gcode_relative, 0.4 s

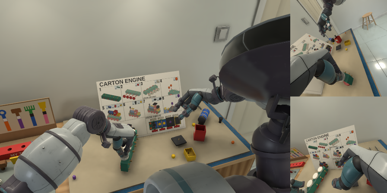R 625 -83 208, -3 75 -66, 97 -14 -21, 34, tips 22 20 154, 21 95 155, 9 55 92. L 567 184 110, 2 0 -100, -35 94 -1, 0, tips 21 -49 154, 25 -65 155, 9 -54 92. Base. Camera -66 326 822, 78 -28 -56, -33 -94 2

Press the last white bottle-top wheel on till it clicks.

T2 G91 G1 X0.3 Y-0.6 Z-13.2
T2 M100 (thumb) -0.3 1.7 -0.1
T2 M100 (index) -0.5 -1.3 0.1
T2 M100 (middle) 0.0 0.0 -3.3
